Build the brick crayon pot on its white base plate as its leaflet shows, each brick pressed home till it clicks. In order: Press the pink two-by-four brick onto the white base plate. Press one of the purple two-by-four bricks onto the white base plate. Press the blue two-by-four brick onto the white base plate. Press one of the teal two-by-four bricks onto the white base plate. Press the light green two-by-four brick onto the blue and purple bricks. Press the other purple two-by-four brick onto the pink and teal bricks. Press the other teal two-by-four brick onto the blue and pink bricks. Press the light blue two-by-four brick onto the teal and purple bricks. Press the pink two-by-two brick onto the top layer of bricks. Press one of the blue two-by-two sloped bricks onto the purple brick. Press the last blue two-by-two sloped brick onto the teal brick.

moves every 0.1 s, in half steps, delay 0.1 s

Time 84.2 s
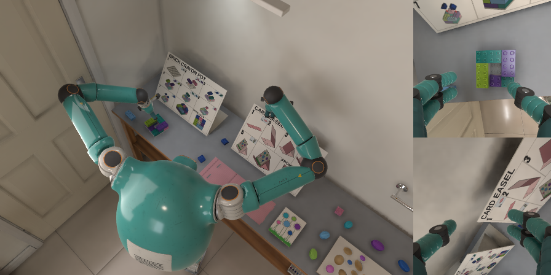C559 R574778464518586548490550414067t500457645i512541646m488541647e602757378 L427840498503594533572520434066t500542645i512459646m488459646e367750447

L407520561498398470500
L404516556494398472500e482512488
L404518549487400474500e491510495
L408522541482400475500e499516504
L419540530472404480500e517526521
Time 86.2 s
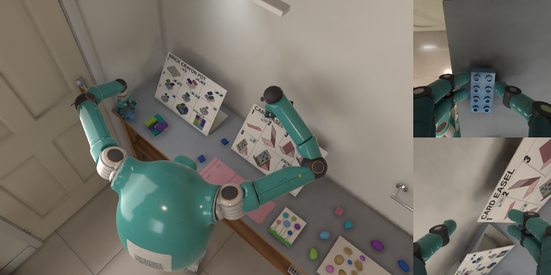C559 R574778464518586548490550414067t500457645i512541646m488541647e602757378 L394872517500600500572500569035t500526645i512474646m488473647e375773456

Lt500495500m500505500
Lm500505500
Lt500499500i500501500m500501500
Lt500494498i500504499m500504499
Lt500490496i500508497m500507497
Lt500488496i500509497m500508497
Lt500488496i500510497m500509497
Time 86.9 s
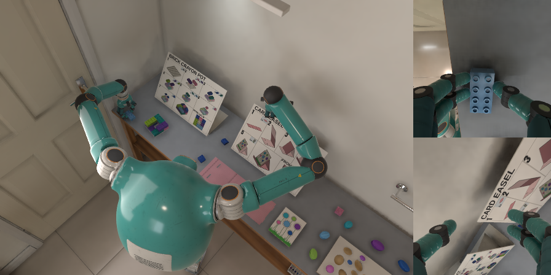C559 R574778464518586548490550414067t500457645i512541646m488541647e602757378 L393872516500600500572500569027t500522645i512478646m488478646e375773456

Lm500508498
L500496500500502500500
L502484501503514500500
L502472501506532499500
L506468502509560502500e485472490
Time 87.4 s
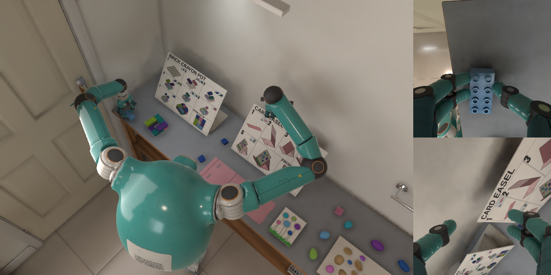C559 R574778464518586548490550414067t500457645i512541646m488541647e602757378 L394868517500600502580499560027t500522645i512478646m488478646e373771455

L512468507513584506500e486472489
L520466511514596508500e488478490
L524462514512598510500e489480491
L528464513511600512500e495482496
L532460515510600513500
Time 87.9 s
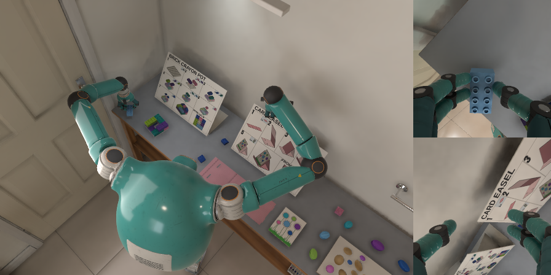C559 R574778464518586548490550414067t500457645i512541646m488541647e602757378 L398860519500599514599502485027t500522645i512478646m488478646e370765452

L533456516507598516500
L534462512508598519500
L537464512508598519500
L534466509505598519500e507484503
L535468505504598521500e511484506
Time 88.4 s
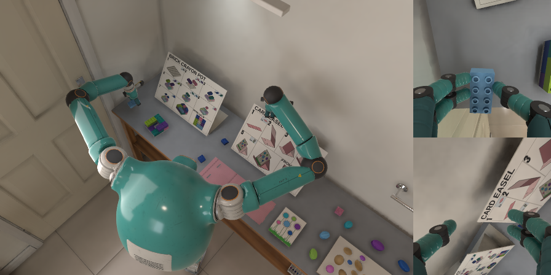C559 R574778464518586548490550414067t500457645i512541646m488541647e602757378 L408849523501598522544519412027t500522645i512478646m488478646e371761453

L534470502505598522500e506488502
L533472501505598522500e504490501
L531478497502598522500e506492502
L532482492502598522500e506492502
L529482490502598522500e503492500
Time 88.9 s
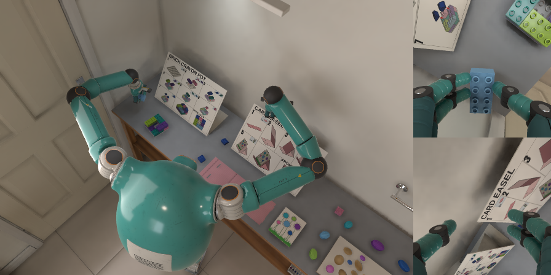C559 R574778464518586548490550414067t500457645i512541646m488541647e602757378 L417841523503597525452523416027t500522645i512478646m488478646e372758453

L527486486502596522500e503494500
L527490483501598524500e503494500
L523490480501598524500e502496501
L522496476500598523500e500496500
L521496474501598521500e497494497
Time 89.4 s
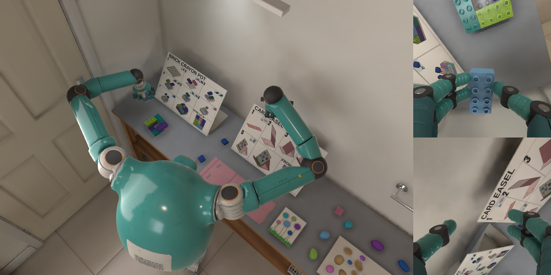C559 R574778464518586548490550414067t500457645i512541646m488541647e602757378 L424838518504597524401506491027t500522645i512478646m488478646e372756453

L519496469501598521500e497492495
L514502463498598522500
L514502460498598522500
L511512455497598520500
L509512453497600520500
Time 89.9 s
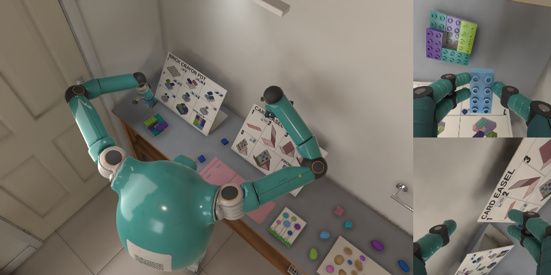C559 R574778464518586548490550414067t500457645i512541646m488541647e602757378 L429839507505598519442487581027t500522645i512478646m488478646e371756452

L506514451495600519500e495496496
L505518453495598516500e497496497
L504526454492598514500e497504500
L501532457489598514500e500512503
L499540463488598511500e507516508
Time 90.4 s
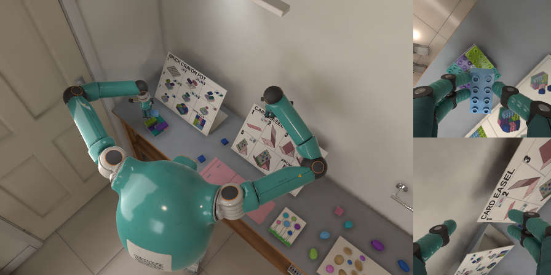C559 R574778464518586548490550414067t500457645i512541646m488541647e602757378 L429844495503599510525489596027t500522645i512478646m488478646e370757451

L500546472487592507500
L498550483488566506500
L501540496493538502500
L501524498497518500500
L500508500
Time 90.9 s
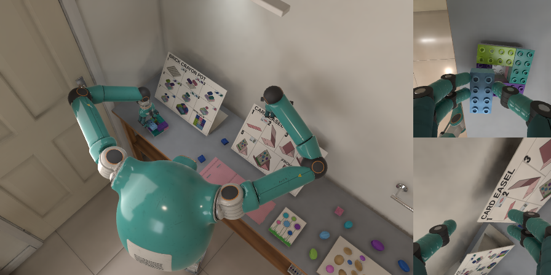C559 R574778464518586548490550414067t500457645i512541646m488541647e602757378 L429856489500600500577500564027t500522645i512478646m488478646e373762454

hold
hold
L503514500503500503500
L504528501
L504530501503500503500
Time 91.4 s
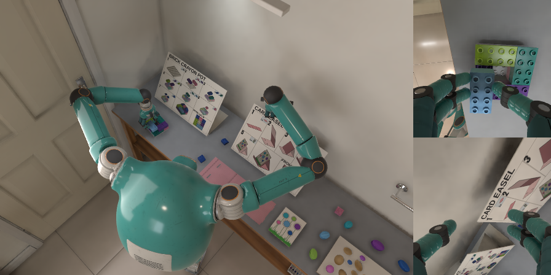C559 R574778464518586548490550414067t500457645i512541646m488541647e602757378 L430859489499600501577500563027t500522645i512478646m488478646e374764455

L502524501502500501500
L500518503
L499516504
L500512503
L500510500
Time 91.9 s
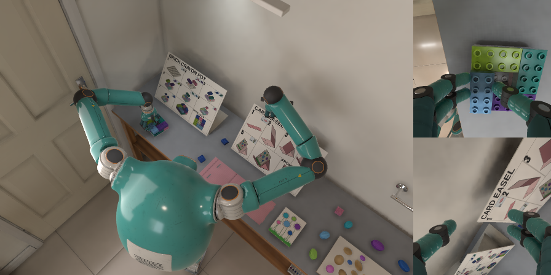C559 R574778464518586548490550414067t500457645i512541646m488541647e602757378 L430864490499600502578500563027t500522645i512478646m488478646e375767456

L500506500
hold
hold
L500506500t500481493i500515495m500514496
L501510498502500504500t500472486i500523491m500522492
L503516497503500505500t500471486i500524491
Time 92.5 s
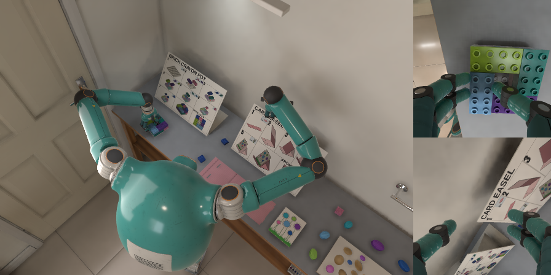C559 R574778464518586548490550414067t500457645i512541646m488541647e602757378 L430865490497600503577500563025t500520644i512478646m488478646e376767457

L502520494505500507500t500472486m500523492e517502508
L503526490507500511500t500473487
L504528488507500511500i500523492
L504528488505500509500
L506528487505500507500
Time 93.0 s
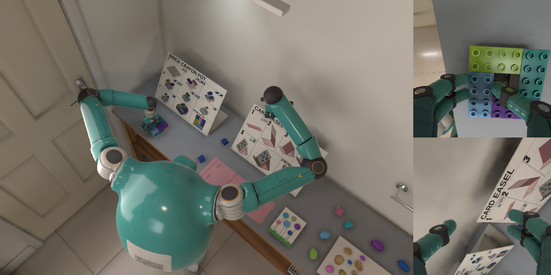C559 R574778464518586548490550414067t500457645i512541646m488541647e602757378 L431867490490599510577502564025t500520644i512478646m488478646e380767458

L504526488502500504500
hold
hold
hold
R512504492501522511500 L498514496t500486495i500512497m500512497
R527512476501544524500 L497510497t500501500i500501500m500501500
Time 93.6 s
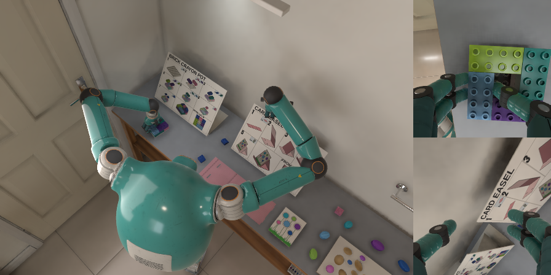C559 R574778463518586548487550414067t500457645i512541646m488541647e602757377 L431867489488599512577502564025t500520644i512478646m488478646e381767459

R554522449503560531500 L497506497t500501500i500499500m500499500
R579530425505568532500 L497504500t500502500i500497500m500497500
R589538412505566529500 L499498502t500502500i500496500m500496500
R590542411504564527500 L500492500t500509500i500492500m500492500
R589544412504564527500 L501468498501502496500t500519500i500484500m500484500
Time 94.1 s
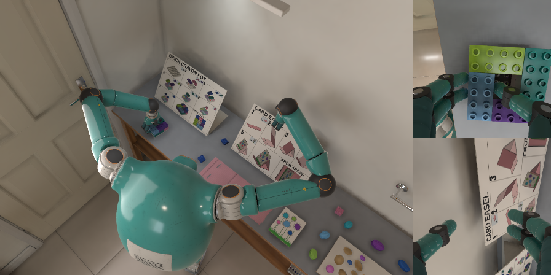C559 R595788443520590540425540447067t500457645i512541646m488541647e607755351 L431867489488599511577502564035t500525644i512473646m488473646e381767459

R587546414504564524500 L509444495506504489500t500517501
R587550414505570522500 L543434481511510480500
R586556415507576523500 L582440466513514474500t500505501m500496500
R585560417507582523500 L604456463513518477500e519484508
R585562420507588523500 L608472464513520487500
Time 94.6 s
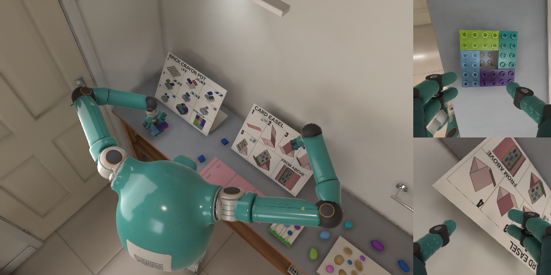C559 R616801421523592531403523504067t500457645i512541646m488541647e599742326 L443852484505598520581484556066t500542645i512459646m488459646e377760456

R584568421508592522500 L589486469515518491500
R583570423509596520500 L560496479515516494500
R581570424511598519500 L529500490510510498500
R582572430512596517500 L508500496
R585576432512596520500
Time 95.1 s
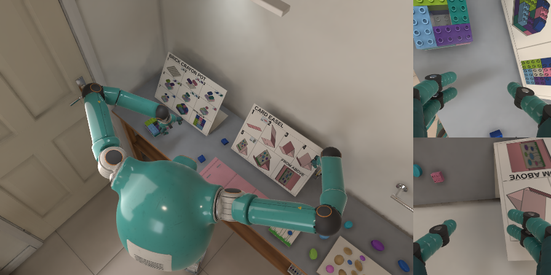C559 R639820399526595517442501581067t500457645i512541646m488541647e597739324 L461849478514595529587474542066t500543646i512459646m488459646e385761460

R587578434512594520500
R586582438509592520500
R582586443507588523500
R568586457503580525500
R553586469500572526500e530586552
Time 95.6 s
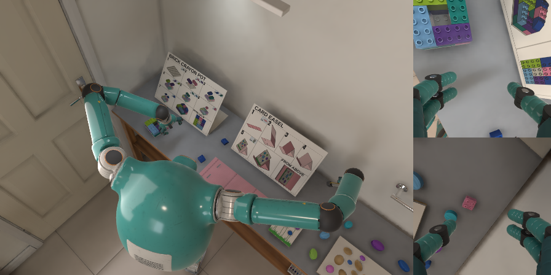C559 R661843381514599505527491596067t500457645i512541646m488541647e605755332 L461849478514595529587474542066t500543646i512459646m488459646e385761460

R536582478498556522500
R519568492497538513500
R508546496497522507500
R504522498
hold
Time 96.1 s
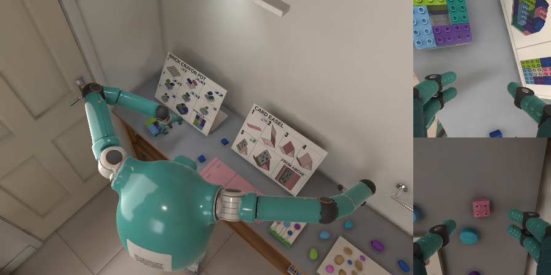C559 R668861377500600500563500577067t500457645i512541646m488541647e609771342 L461849478514595529587474542066t500543646i512459646m488459646e385761460

hold
hold
hold
R499524502500498500500t500504500i500496500m500496500
R499548502500494500500t500512500i500488500m500488500
R499556502500494500500t500512500m500488500
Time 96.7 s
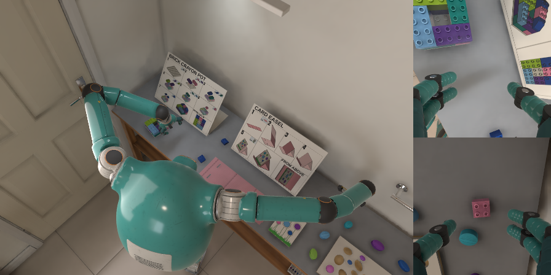C559 R667865377500600500562500578064t500459645i512540646m488540647e609775344 L461849478514595529587474542066t500543646i512459646m488459646e385761460

R499548502t500512500i500488500m500488500
R499532502498498499500t500512500i500489500m500488500
R500516500t500501500i500499500m500499500
R500506500t500505499i500496500m500496499
Rt500505500i500496500m500496500
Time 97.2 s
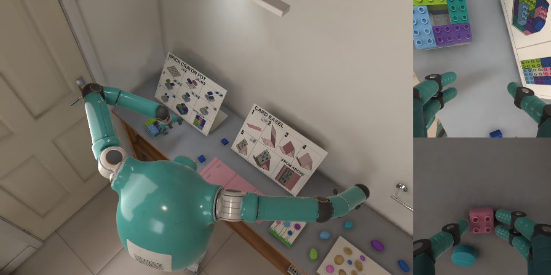C559 R667874377500600500560500580036t500473645i512526646m488526647e609780346 L461849478514595529587474542066t500543646i512459646m488459646e385761460

Rt500505500i500496500
Rt500503500i500496500
Rt500502499i500498499m500498499
Rt500507498i500495499m500495498
Rt500511496i500492498m500492497
hold
Rt500512497i500492498m500491498
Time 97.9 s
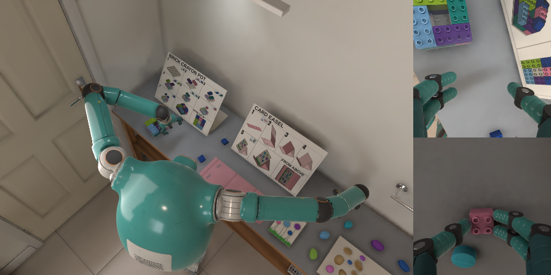C559 R667874377500600500560500580027t500478645i512522646m488522646e609780346 L461849478514595529587474542066t500543646i512459646m488459646e385761460

Rt500511497
Rt500508497i500494498m500493498
Rt500502499i500498499m500498499
Rt500499500i500501500m500501500
R500502500t500498500i500502500m500502500
R500504500503502500500t500497500i500503500m500503500
hold
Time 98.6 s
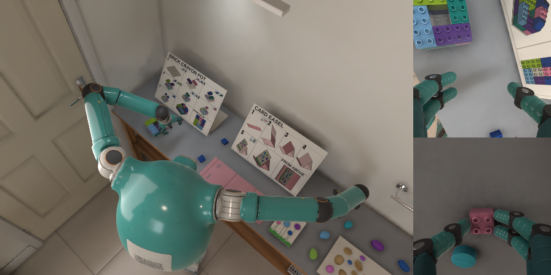C559 R667874378500600500560499580031t500476645i512524646m488524647e609780345 L461849478514595529587474542066t500543646i512459646m488459646e385761460

hold
Rt500499500m500501500
Rt500498500i500501500m500501500
Rm500501500
hold
Rt500504500i500496500m500496500
Rm500495500
Rt500504500i500496500
Rt500501500i500500501m500499500
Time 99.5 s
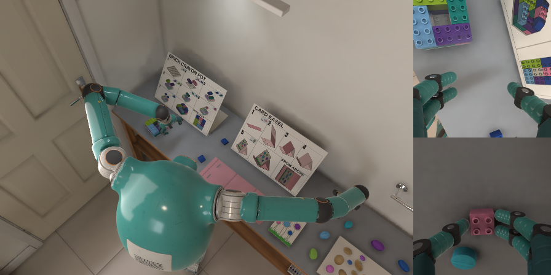C559 R667874377500600501561499579030t500476645i512523646m488523647e609780345 L461849478514595529587474542066t500543646i512459646m488459646e385761460

Rt500504499i500497499m500497499
Rt500509497i500494498m500494498
Rt500511496i500492497m500492497
hold
Rt500511497i500492498m500491498
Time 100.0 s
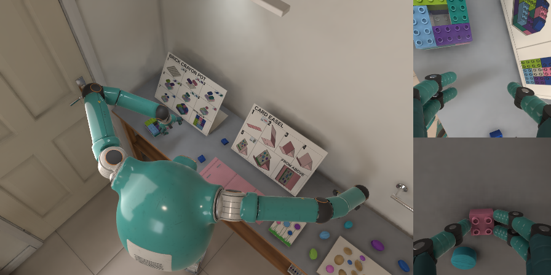C559 R667874377500600501561499579027t500478645i512522646m488522646e609780345 L461849478514595529587474542066t500543646i512459646m488459646e385761460

hold
hold
R496468502501492496500 L518474494488504506500
R487436503502482488500 L537448486477506512500
R471424505503474484500 L554442474484508507500
R450430508503466484500 L563454463492510501500
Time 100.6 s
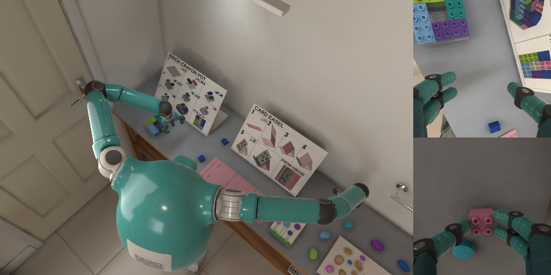C559 R665865378506600502553495585027t500478645i512522646m488522646e608766337 L466842476510598519589483542066t500543646i512459646m488459646e392756462

R436430513502462481500 L564460462498510496500e545478508
R415430519499460482500 L552468467510510490500
R397432525498456483500 L540476473518510484500
R385436531497454485500 L521486483513506487500
R382438536496454486500e465448467 L507494495
